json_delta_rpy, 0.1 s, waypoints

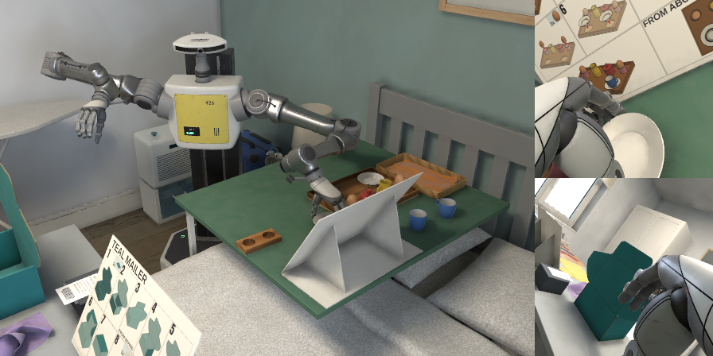R 497 -303 262, 58 -1 -81, 81 -2 58, 69, tips 12 8 134, 25 94 136, 7 93 135, -11 94 131. L 610 519 27, 1 2 -100, -51 -86 -2, 99, tips 9 8 133, 25 -108 136, 6 -106 135, -11 -104 131. Base. Camera 2108 469 978, -88 -9 -47, -10 100 -1

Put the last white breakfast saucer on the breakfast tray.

{"right": {"position": {"x": 0.1, "y": 0.7, "z": 0.1}, "rotation": {"roll": 0.1, "pitch": 0.0, "yaw": 0.0}, "thumb": {"thumb_x": 0.5, "thumb_y": 0.3, "thumb_z": 0.5}, "index": {"index_x": 0.0, "index_y": 0.2, "index_z": 0.0}, "middle": {"middle_x": 0.0, "middle_y": 0.2, "middle_z": 0.0}, "ring": {"ring_x": 0.0, "ring_y": -0.2, "ring_z": 0.0}}, "left": {"position": {"x": -6.6, "y": -5.0, "z": 17.6}, "rotation": {"roll": 0.2, "pitch": -0.5, "yaw": 0.0}, "grip": 0.81, "thumb": {"thumb_x": -0.4, "thumb_y": -5.1, "thumb_z": 0.9}, "index": {"index_x": 0.0, "index_y": 1.5, "index_z": 0.6}, "middle": {"middle_x": 0.0, "middle_y": 1.4, "middle_z": -0.2}, "ring": {"ring_x": 0.1, "ring_y": 1.2, "ring_z": 0.1}}}
